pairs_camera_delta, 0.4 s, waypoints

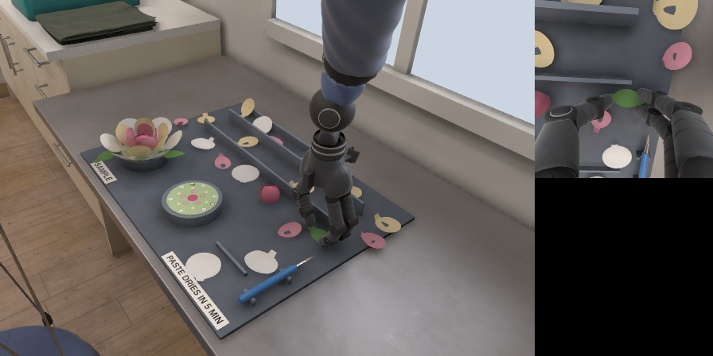R 105 98 883, -1 81 59, 60 47 -64, 36, tips 0 -30 176, 15 30 177, -15 28 177. Base. Camera 634, 3 -80 -60

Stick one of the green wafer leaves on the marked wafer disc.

position x=-1 y=-49 z=-36 rotation rx=+0.0 ry=-0.4 rz=-0.3 grip=-1 thumb thumb_x=+0 thumb_y=+0 thumb_z=+0 index index_x=+0 index_y=+0 index_z=+0 middle middle_x=+0 middle_y=+0 middle_z=+0 | base forward=+0 left=+0 turn_left=+0.0
